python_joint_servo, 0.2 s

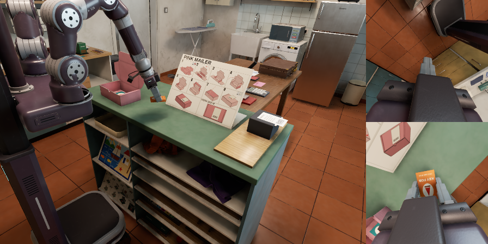R joints -7 7 49 97 -55 18 94, 450 -199 108, 30 -22 -93, -57 -82 1, 44. L joints 70 18 23 110 -7 42 -104, 142 472 131, -15 -18 -97, -63 -74 23, 0. Torso joints 777. Base. Camera -205 -974 551, 64 58 -50, 69 -72 4
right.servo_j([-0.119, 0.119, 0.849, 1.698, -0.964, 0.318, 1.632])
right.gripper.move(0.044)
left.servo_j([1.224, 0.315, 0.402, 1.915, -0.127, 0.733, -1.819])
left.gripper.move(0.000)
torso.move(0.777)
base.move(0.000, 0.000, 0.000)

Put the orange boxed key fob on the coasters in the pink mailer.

right.servo_j([-0.290, 0.132, 0.833, 1.697, -0.924, 0.342, 1.646])
right.gripper.move(0.035)
left.servo_j([1.225, 0.315, 0.402, 1.915, -0.126, 0.735, -1.821])
